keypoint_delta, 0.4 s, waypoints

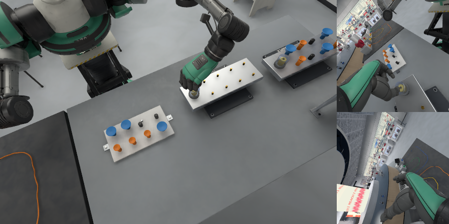R -655 172 94, 24 -10 -97, -91 32 -26, 96, tips 15 -12 123, 21 106 124, 4 106 125, -13 107 122, -28 104 102. L 42 528 363, 0 100 0, 89 0 45, 15, tips 16 -25 124, 16 -67 125, 7 -44 73, -10 -40 65, -21 -39 58. Base. Camera 665, -7 90 44, 100 8 0

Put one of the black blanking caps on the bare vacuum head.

R500500500 L495502502472503502478495479t500500500i500500500m500499501r500500501l500500501 B500500500
